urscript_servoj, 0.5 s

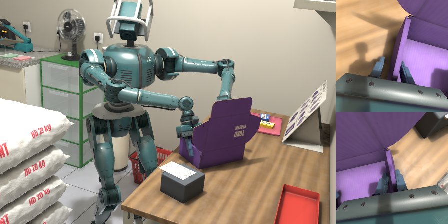R joints 85 2 -93 62 -118 72 -113, 620 34 889, 47 1 -88, 0 -100 -1, 21. L joints 97 45 -114 90 -106 55 -127, 592 261 865, 43 1 -91, 2 -100 0, 40. Torso joints 351. Base. Camera 1725 -811 1569, -79 50 -34, 51 86 8
servoj([1.4909, 0.0306, -1.6283, 1.0894, -2.0602, 1.2517, -1.9785]) # right
rq_move(206) # right
servoj([1.6917, 0.7923, -1.9811, 1.5626, -1.8432, 0.9516, -2.2113]) # left
rq_move(162) # left
set_torso([0.351])
set_base([0.000, 0.000, 0.0000])

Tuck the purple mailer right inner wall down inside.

servoj([1.4698, 0.0193, -1.6444, 1.0708, -2.0729, 1.2338, -1.9847]) # right
rq_move(171) # right
servoj([1.6890, 0.7916, -1.9820, 1.5599, -1.8467, 0.9470, -2.2111]) # left
